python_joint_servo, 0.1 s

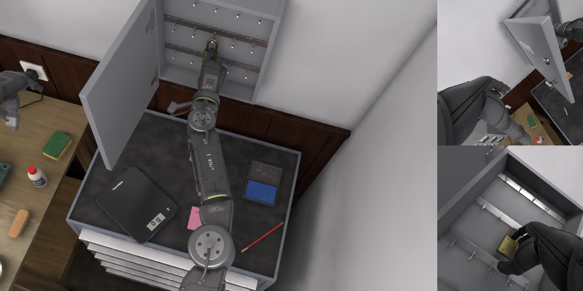R joints 96 8 -99 34 10 -21 96, 851 -82 430, 79 15 -60, 60 -3 80, 29, tips 13 16 105, 13 78 106, 5 38 55, -8 36 48, -18 35 44. L joints 159 36 -131 84 118 -73 35, 525 220 575, 0 0 -100, -100 0 0, 81, tips 13 10 103, 18 -89 104, 3 -89 105, -11 -90 102, -24 -88 86. Torso joints 924. Camera 170 -210 1351, 45 4 -89, 26 -96 9
right.servo_j([1.677, 0.132, -1.730, 0.598, 0.174, -0.358, 1.682])
right.gripper.move(0.029)
right.move_thumb(0.013, 0.016, 0.105)
right.move_index(0.013, 0.078, 0.106)
right.move_middle(0.005, 0.038, 0.055)
right.move_ring(-0.008, 0.036, 0.048)
right.move_little(-0.018, 0.035, 0.044)
left.servo_j([2.769, 0.624, -2.293, 1.468, 2.068, -1.277, 0.607])
left.gripper.move(0.081)
left.move_thumb(0.013, 0.010, 0.103)
left.move_index(0.018, -0.089, 0.104)
left.move_middle(0.003, -0.089, 0.105)
left.move_ring(-0.011, -0.090, 0.102)
left.move_little(-0.024, -0.088, 0.086)
torso.move(0.924)

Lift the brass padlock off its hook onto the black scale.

right.servo_j([1.675, 0.135, -1.731, 0.605, 0.176, -0.361, 1.682])
right.gripper.move(0.041)
right.move_thumb(0.013, 0.003, 0.104)
right.move_index(0.013, 0.076, 0.106)
right.move_middle(0.005, 0.037, 0.060)
right.move_ring(-0.008, 0.034, 0.052)
right.move_little(-0.018, 0.033, 0.047)
left.servo_j([2.769, 0.623, -2.293, 1.467, 2.069, -1.278, 0.607])
